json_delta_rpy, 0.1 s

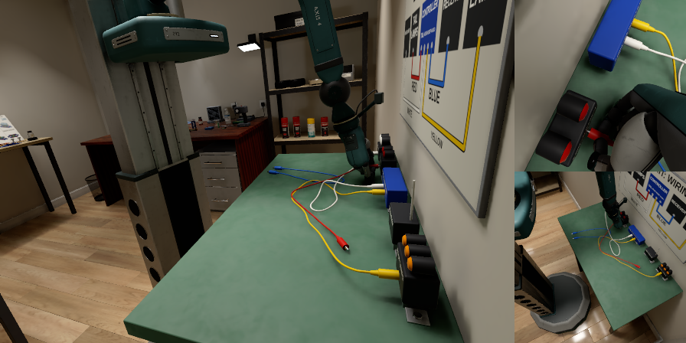R 555 219 29, 25 68 -69, 15 -73 -67, 0, tips 15 38 105, 18 58 108, 7 45 63. Base. Camera 716 -506 298, -58 75 -33, 81 57 -12

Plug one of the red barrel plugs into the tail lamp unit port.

{}
